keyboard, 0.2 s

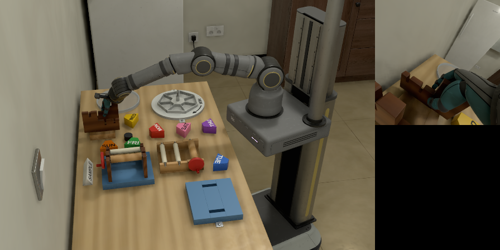R -337 1042 1617, -34 94 -5, -16 -1 99, 19, tips 13 24 104, 20 56 105, 5 56 105. Base. Camera 1887, 0 56 83, 100 0 0

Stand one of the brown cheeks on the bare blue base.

> x5 index 0 -2 0 middle 0 -1 0
